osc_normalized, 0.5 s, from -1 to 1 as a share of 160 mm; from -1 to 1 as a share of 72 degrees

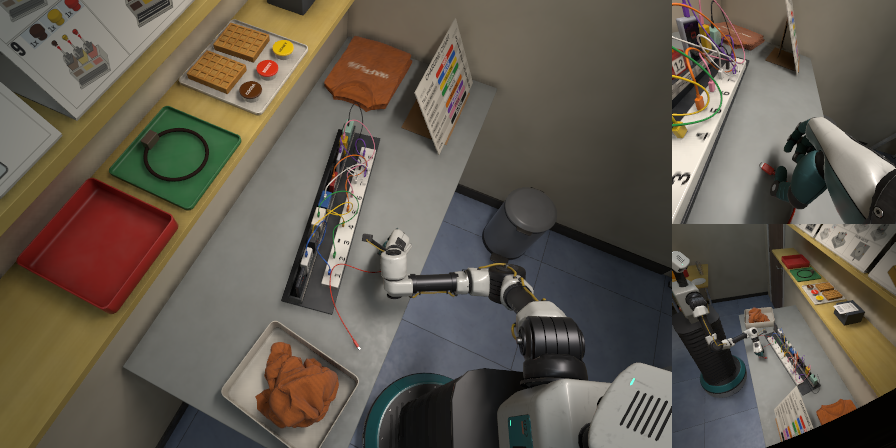R 301 -566 55, 25 -21 -95, -51 -86 5, 12, tips 17 28 107, 18 66 108, 6 43 74, -10 40 66, -22 39 60. Base. Camera 437 31 1352, 2 -45 -89, -100 -9 2

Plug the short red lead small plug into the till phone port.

[0.011, 0.001, -0.026, -0.032, -0.106, -0.075, 0.75, 0.000, 0.000, 0.000, 0.000, 0.000, 0.000, 0.000, 0.000, 0.000, 0.000, 0.000, 0.000, 0.000, 0.000, 0.000, 0.000, 0.000, 0.000]
